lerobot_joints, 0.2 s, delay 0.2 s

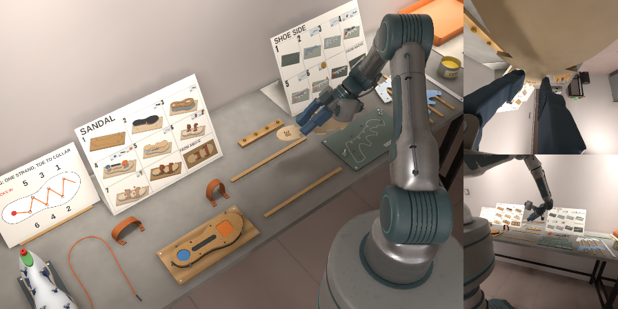R joints 19 55 94 49 68 -136, 564 -1 172, -8 77 -63, -98 5 19, 30. Torso joints 301. Base. Camera -464 573 1354, 63 -20 -75, -31 -95 0
{"j1.pos": 19.1, "j2.pos": 54.5, "j3.pos": 94.1, "j4.pos": 49.0, "j5.pos": 68.2, "j6.pos": -135.8, "grip.pos": 33, "t1.pos": 300.7, "forward.pos": 0.0, "left.pos": 0.0, "turn_left.pos": 0.0}

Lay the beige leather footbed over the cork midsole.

{"j1.pos": 11.5, "j2.pos": 51.1, "j3.pos": 94.6, "j4.pos": 34.9, "j5.pos": 63.2, "j6.pos": -121.3, "grip.pos": 1, "t1.pos": 300.7, "forward.pos": -0.1, "left.pos": 0.1, "turn_left.pos": 0.0}
